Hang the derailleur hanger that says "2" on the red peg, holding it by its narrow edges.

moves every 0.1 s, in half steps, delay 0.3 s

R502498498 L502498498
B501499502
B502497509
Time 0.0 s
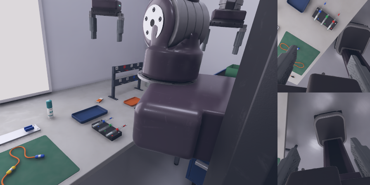C521 R573517398501600500597499475094e597426342 L469516411500600500597500476094e503425360

B505495518
B507493526
B510490535
B512488543
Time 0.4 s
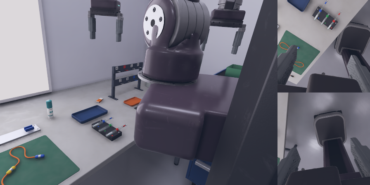C521 R572517399501600500597499477094e597426343 L468516410500600500597499478094e503425360

B514486550
R502500498 B516484557
B518482563
L502498498 B520481569
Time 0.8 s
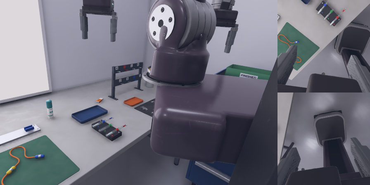C521 R568517403501600500599499488094e598426350 L463516402500600500599500489094e503425357

B521480573
B522479576
B522478579
B523478582
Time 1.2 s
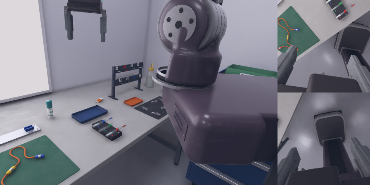C521 R559517409501600500600499508094e599426362 L457516388500600500600500509094e505425352

B523478580
B524478580
B523478579
B522479576
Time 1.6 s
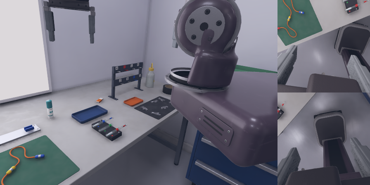C521 R547517414501600500595499532094e597426378 L453516368501600500595500533094e508425345

B521480574
B520482569
B518482564
B516484558
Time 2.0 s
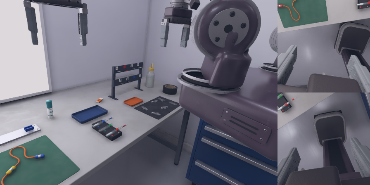C521 R534517416501600500585499553094e592426393 L453516350501600500584500554094e513425340

B514486551
B513487544
B510489536
B507492527
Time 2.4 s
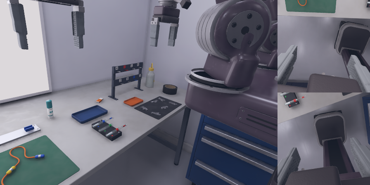C521 R524517415501600501573499568094e584426404 L457516335500600500572500569094e517425336

B505495519
B503498510
hold
hold
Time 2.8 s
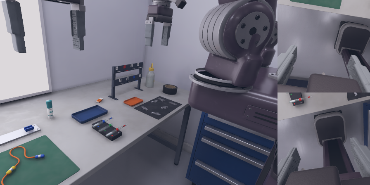C521 R519517414501600501566499575094e579426410 L460516327500600500565500576094e521425334

hold
hold
R512512519500510500496
R519530538500520500492
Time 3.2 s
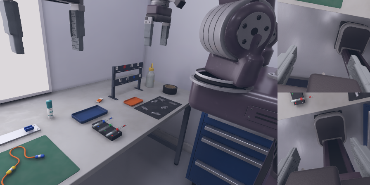C521 R518517414501600501565499576094e578426410 L460516326501600500564499577094e521425334

R526544554500528500500
R531550563500532500496
R535554567500536500500
R533556567502536500496
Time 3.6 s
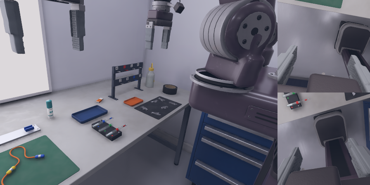C521 R520521419501600500572499569086e578426412 L460516326500600500564500577094e521425334

R533558569502538502500
R533558567502536502496
R533558567502536500500
R533560565502536500496
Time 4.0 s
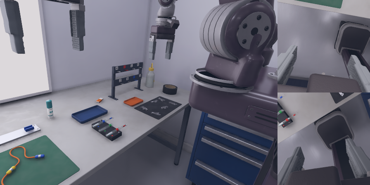C521 R527534433501600500588499547078e575429418 L460516326501600500564499577094e521425334

R533562565502536500500
R533562565502538500496
R531562565502538500500
R529564563502536500496
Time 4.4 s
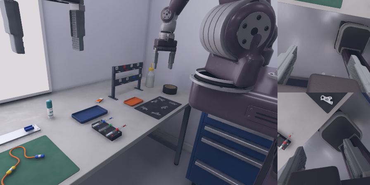C521 R533547448501600499598500521070e571434427 L460516326501600500564499577094e521425334

R529566561502536500500
R529568559504536500496
R529568559504536500500
R528570554502536502496
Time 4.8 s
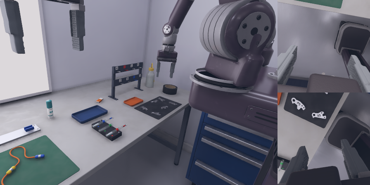C521 R540562461501600499600499493062e567442440 L460516326500600500564500577094e521425334

R526572552502538502500
R524576550502536500496
R522578546502536500500
R521582542502538500500
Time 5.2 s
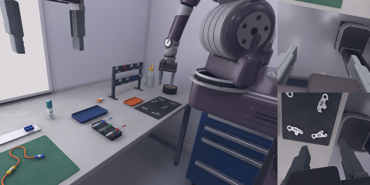C521 R545577473500600499594499466054e564454453 L460516326500600500564500577094e521425334

R517584534504536500500
R512582525504534500500
R507564515502528502500
R504544506502518502500
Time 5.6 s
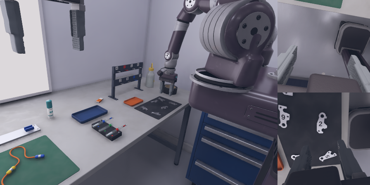C521 R550595483501600499581499441050e564470464 L460516326500600500564500577094e521425334

R502522502
R502504500502502500500
hold
hold
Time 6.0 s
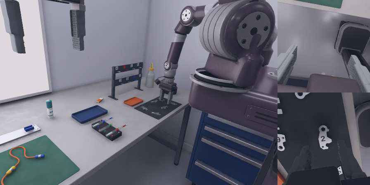C521 R551608486500600499569500428050e564484469 L460516326500600500564500577094e521425334

hold
hold
hold
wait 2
R500512494500502500500
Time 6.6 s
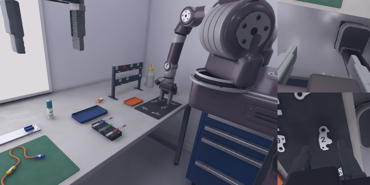C521 R551608486500600500569500428050e563484469 L460516326500600500564500577094e521425334

R499528490
R499532492
R498528496
R500522498
R502516498
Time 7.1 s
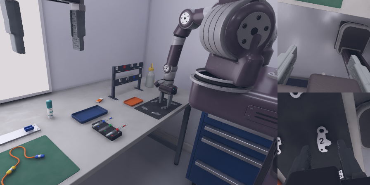C521 R551612485500600500568500427050e563487469 L460516326500600500564500577094e521425334

R502510498
R502504500
R502502500
hold
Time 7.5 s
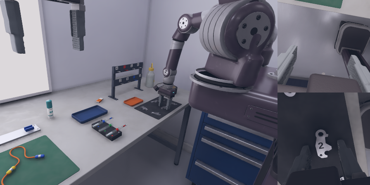C521 R551617484500600500568500427050e562492469 L460516326500600500564500577094e521425334

hold
R500498498500502500460
R502498498500502500460
R502498500500500500471
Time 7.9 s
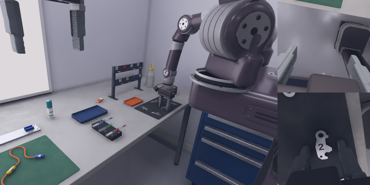C521 R551618484500600500569500427050e562493469 L460516326500600500564500577094e521425334

hold
R500496498
R502486498
R502476500
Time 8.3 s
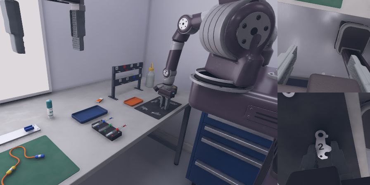C521 R551618484500600500568500427027e562493469 L460516326500600500564500577094e521425334

R502466500
R502464498
R500476500
hold
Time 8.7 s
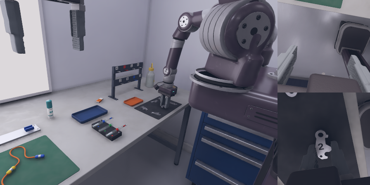C521 R551614484500600500568500427027e562491469 L460516326500600500564500577094e521425334

hold
hold
R502486498504494504500
R502472498509486509500
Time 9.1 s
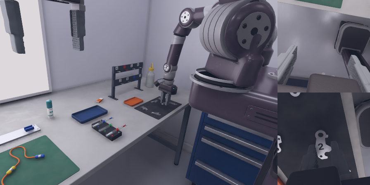C521 R551610484500600500568500427027e562486468 L460516326500600500564500577094e521425334

R498460500515480511500
R492456499519476512500e501456488 Le502500500
R486456501521472512500
R482458503521470512500
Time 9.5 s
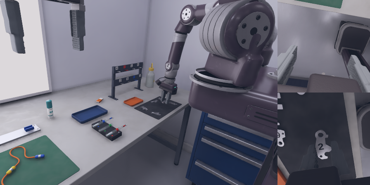C521 R550607484497600503572505430027e563483468 L460516326501600500564500577094e521425334

R479462506523470512500
R477464506523470510500
R473468508523472510500
R471470510523472510500
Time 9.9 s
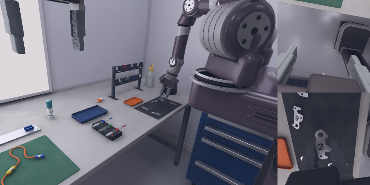C521 R547597485484597519584523451027e564474464 L460516326501600500564500577094e521425334

R471472512525472510500
R471474512525474508500
R469476512527474508500
R469476514527474508500
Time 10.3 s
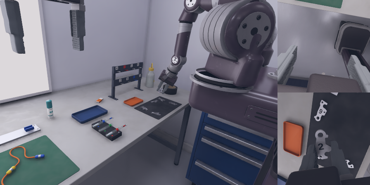C521 R540590487472591531590536476027e564470461 L460516326500600500564500577094e521425334

R469478516528474506500
R466480517528474506500
R464480519530474506500
R464480519530476506500
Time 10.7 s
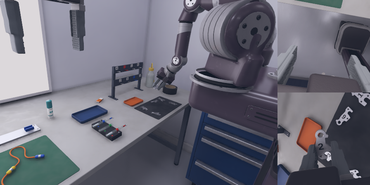C521 R533585490460581542590543503027e563469459 L460516326500600500564500577094e521425334

R464482519530478506500
R462484521532478507500
R460486523534478507500
R460484525534480507500
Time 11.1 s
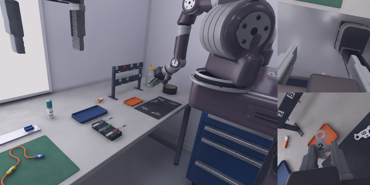C521 R526582494449571549586544526027e561472459 L460516326500600500564500577094e521425334

R460486527534482505500
R460488529534484505500
R458488529534484505500
R457488531536486505500
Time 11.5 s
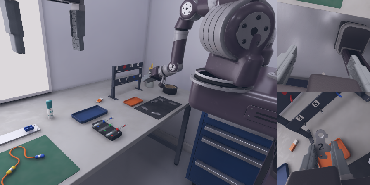C521 R517579499438556555578538550027e560478459 L460516326500600500564500577094e521425334

R457490533538488505500
R455492534538490505500
R457496537536492503500
R457498537536492503500
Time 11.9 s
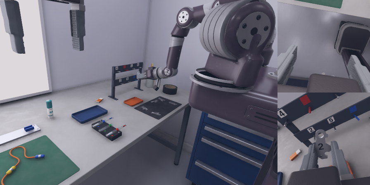C521 R506576506429536560569522569027e558487460 L460516326500600500564500577094e521425334

R463498531528496502500
R474500526516498503500
R487500513508500501500
R498498504502500500500
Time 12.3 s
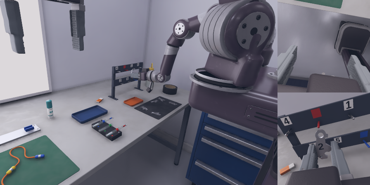C521 R496576514424518562564504577027e556499462 L460516326500600500564500577094e521425334

hold
hold
R500500500
R496502502
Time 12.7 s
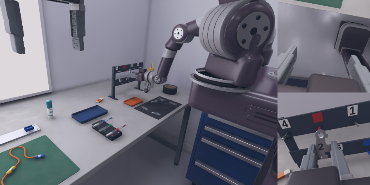C521 R493576517424514563564500577027e555504462 L460516326500600500564500577094e521425334

R494502504
R494500504
R494500504
R494500504
R494500504
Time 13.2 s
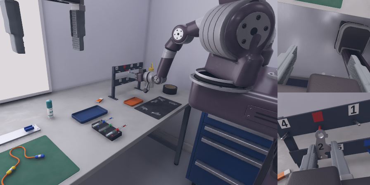C521 R491576517424514563564500577027e555505462 L460516326500600500564500577094e521425334

R494500505
R494500505
R494500505
R493498507
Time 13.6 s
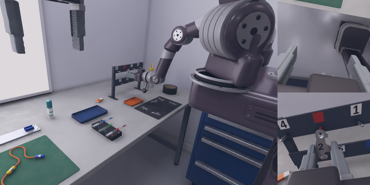C521 R490577518424514563564500577027e554506461 L460516326500600500564500577094e521425334

R493498507
R496500506
R496500506
R494500505
